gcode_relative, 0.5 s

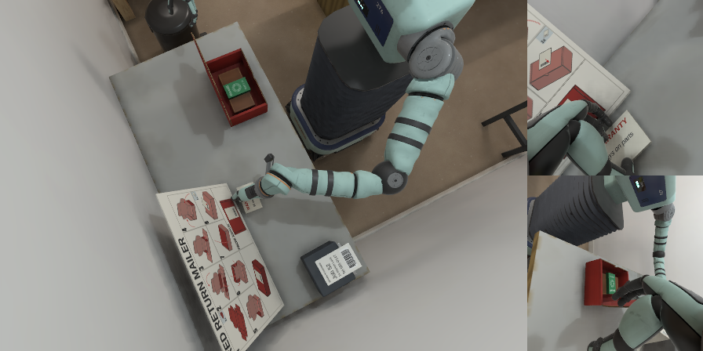R 602 -268 964, 33 23 -92, -59 81 -1, 63, tips 13 2 104, 18 77 105, 3 77 105. L 654 292 802, 0 -1 -100, -100 8 0, 33, tips 13 -8 94, 13 -71 93, 5 -37 62. Base. Camera 660 413 1772, -8 -16 -98, -90 44 0

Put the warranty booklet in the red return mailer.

T1 G91 G1 X0.0 Y0.0 Z0.0 A0.0 B0.0 C0.0 S62.2
T2 G91 G1 X0.1 Y-0.1 Z-3.3 A0.0 B0.0 C0.0 S29.1
T2 M100 (thumb) -0.2 5.0 4.8
T2 M100 (index) -0.8 -1.5 2.0
T2 M100 (middle) -0.7 0.1 -2.6
